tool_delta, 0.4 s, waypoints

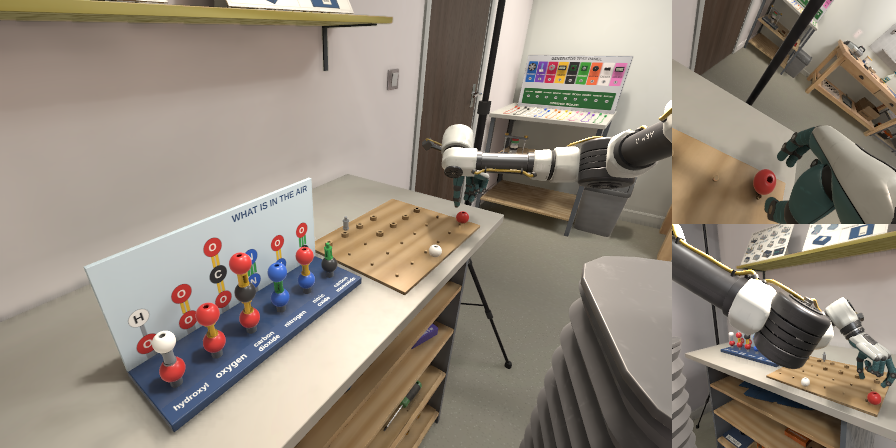R 373 433 975, 0 100 0, 75 0 66, 47, tips 15 16 124, 24 78 125, 6 78 125, -10 40 66, -21 39 59. Base. Camera 520, -1 46 89, 100 2 0

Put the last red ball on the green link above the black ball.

R498509501500500500501t500499500i500500500m500500500r500500500l500500500 B500500500
